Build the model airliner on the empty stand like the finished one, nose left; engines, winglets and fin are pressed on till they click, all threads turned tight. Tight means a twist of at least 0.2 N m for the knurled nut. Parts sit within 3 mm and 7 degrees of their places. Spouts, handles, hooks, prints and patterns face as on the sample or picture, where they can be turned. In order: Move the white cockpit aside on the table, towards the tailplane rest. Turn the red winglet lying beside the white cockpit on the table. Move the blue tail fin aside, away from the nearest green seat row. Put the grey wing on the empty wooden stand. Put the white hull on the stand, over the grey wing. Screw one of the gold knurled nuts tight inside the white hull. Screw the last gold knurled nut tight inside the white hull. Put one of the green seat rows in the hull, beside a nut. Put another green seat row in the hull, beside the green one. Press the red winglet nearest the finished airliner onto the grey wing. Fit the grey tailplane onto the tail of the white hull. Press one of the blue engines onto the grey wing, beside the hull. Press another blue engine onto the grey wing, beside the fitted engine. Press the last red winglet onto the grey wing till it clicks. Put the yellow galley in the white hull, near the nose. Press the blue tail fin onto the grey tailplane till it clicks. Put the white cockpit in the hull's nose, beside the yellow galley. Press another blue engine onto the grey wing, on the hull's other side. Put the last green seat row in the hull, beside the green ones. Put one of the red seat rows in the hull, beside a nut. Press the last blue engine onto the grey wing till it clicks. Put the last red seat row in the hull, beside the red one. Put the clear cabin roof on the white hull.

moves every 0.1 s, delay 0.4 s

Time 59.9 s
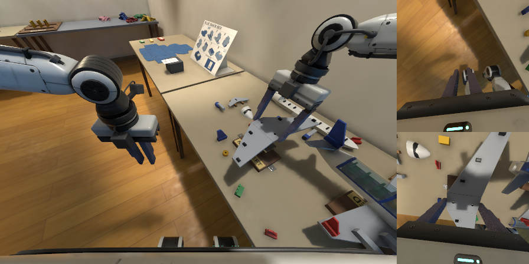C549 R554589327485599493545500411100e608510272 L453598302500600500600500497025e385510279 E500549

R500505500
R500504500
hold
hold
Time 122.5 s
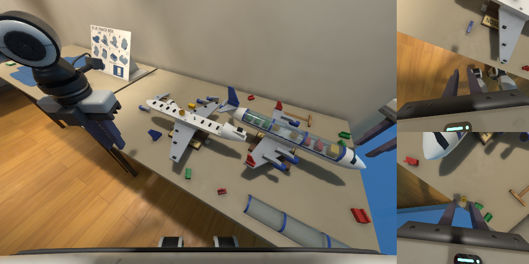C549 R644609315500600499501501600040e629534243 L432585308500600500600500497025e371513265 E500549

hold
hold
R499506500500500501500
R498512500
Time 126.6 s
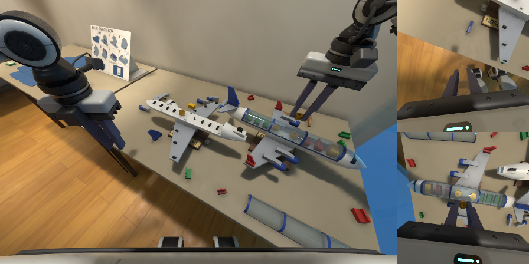C549 R568576331500600500414500550023e610514272 L432585308500600500600500497025e371513265 E500549

R439501512501476501500
R439503512501476501500e453499523
R440505512501476501500e449501521
R439505511501476501500e447505518
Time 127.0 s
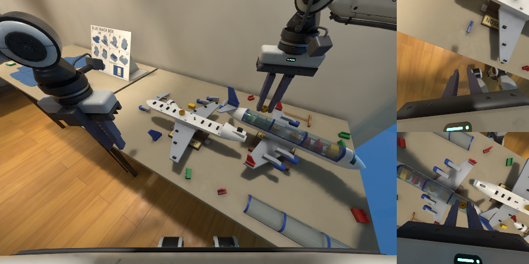C549 R541573336501600499401501515023e592511286 L432585308500600500600500497025e371513265 E500549

R440505511501476500500e443507514
R443506511501478500500e443509510
R458516509501484501500e460512506
R475526506501490501500
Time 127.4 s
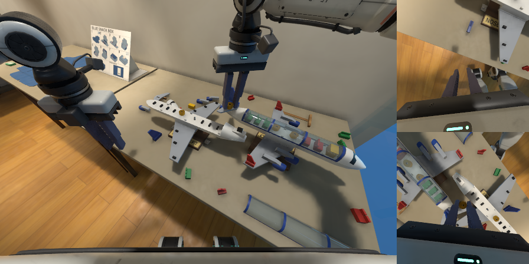C549 R514575342500600499402500478023e569511296 L432585308500600500600500497025e371513265 E500549

R490525504
R498518501500499500500
R501510500
hold
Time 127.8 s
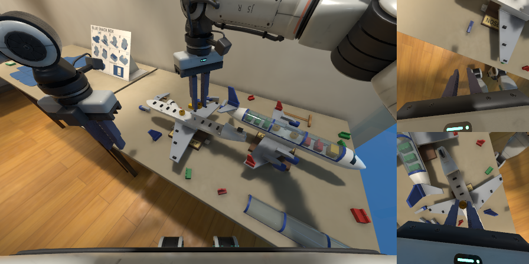C549 R492580346500600499413500451023e550517299 L432585308500600500600500497025e371513265 E500549

hold
hold
R500504500
R500509500
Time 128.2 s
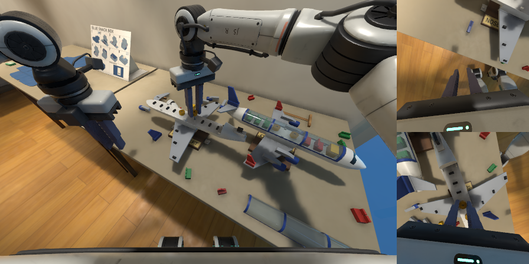C549 R491587346500600499414500448023e550519300 L432585308500600500600500497025e371513265 E500549

R501511500
R501510500
R500506500
hold
hold
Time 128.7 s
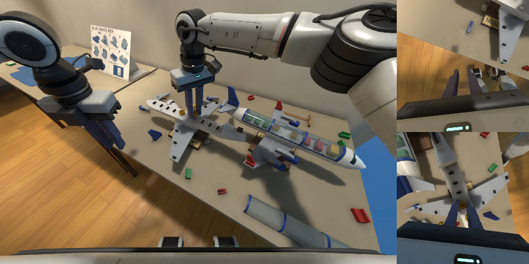C549 R491590346500600500414500449023e550521300 L432585308500600500600500497025e371513265 E500549

R501500500501524500500
R501500500501548500500
R501500501500556500500
R501500501500557500500
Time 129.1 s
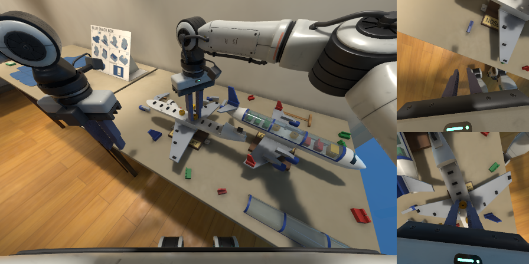C549 R491592346500600499414500449023e550522301 L432585308500600500600500497025e371513265 E500549

R501500501500557500500e496493499
R501500500500556500500
R501500500500556500500
R501500500500557500500
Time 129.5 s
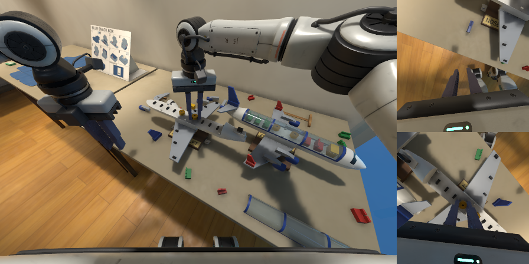C549 R491592346500600500401500514023e550520300 L432585308500600500600500497025e371513265 E500549

R501500500500557499500
R501500500500556499500e496492497
R501500500500557500500
R501500500500557500500
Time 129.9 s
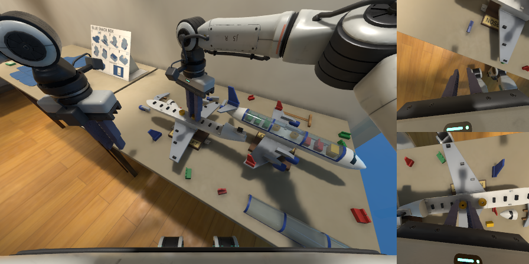C549 R491592346500600500447500585023e549517299 L432585308500600500600500497025e371513265 E500549

R501500500500556500500
R501500500500556500500e495490496
R501500500500557500500
R501500500500557500500
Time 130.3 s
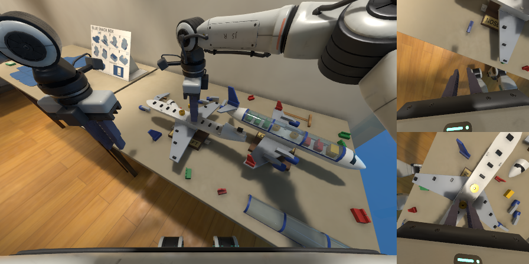C549 R490592346500600500531500595023e548515299 L432585308500600500600500497025e371513265 E500549

R501500499500557500500
R501500499499557500500
R501500499499556500500
R501500499500556500500
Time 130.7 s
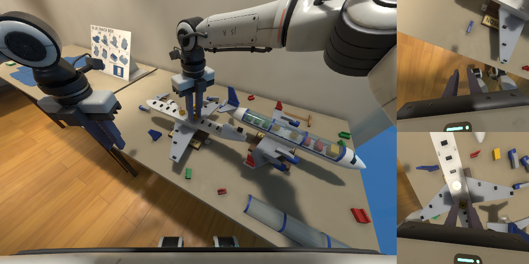C549 R491592346500600500592500538023e546511297 L432585308500600500600500497025e371513265 E500549

R501500500500556499500e496497498
R501500500500557499500e500501500
R500500500500557500500
R500500500500556500500e500500500
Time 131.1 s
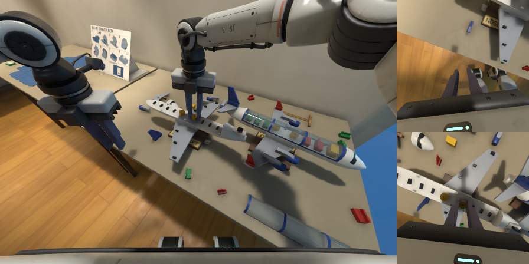C549 R491592346500600500589500455023e544508296 L432585308500600500600500497025e371513265 E500549

R500500500500556500500
R500500500500553500500
R500500500500533500500
R500500500500511500500
